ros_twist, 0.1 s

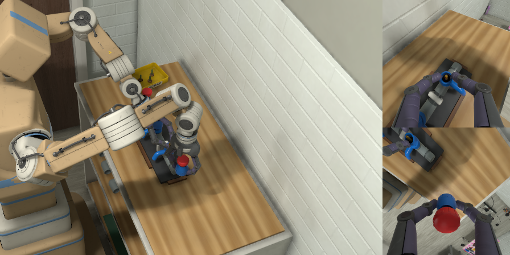R 451 -330 227, 0 0 -100, 63 -78 0, 31, tips 0 -24 145, 0 24 146. L 491 -143 130, 41 -54 -74, -80 -61 0, 19, tips 0 18 146, 0 -17 146. Base. Camera -47 -1191 1512, 34 58 -74, 91 -41 10

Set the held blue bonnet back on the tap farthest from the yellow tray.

right_twist: {linear: {x: 0.034, y: 0.141, z: -0.037}, angular: {x: 0.01, y: 0.01, z: 0.38}}
right_gripper: {position: 0.016}
right_thumb: {thumb_x: 0.000, thumb_y: 0.000, thumb_z: 0.000}
right_index: {index_x: 0.000, index_y: 0.000, index_z: 0.000}
left_twist: {linear: {x: -0.005, y: 0.017, z: 0.116}, angular: {x: 0.02, y: 0.04, z: 0.04}}
left_gripper: {position: 0.020}
left_thumb: {thumb_x: 0.000, thumb_y: 0.000, thumb_z: 0.000}
left_index: {index_x: 0.000, index_y: 0.000, index_z: 0.000}
cmd_vel: {linear: {x: 0.000, y: 0.000}, angular: {z: 0.00}}
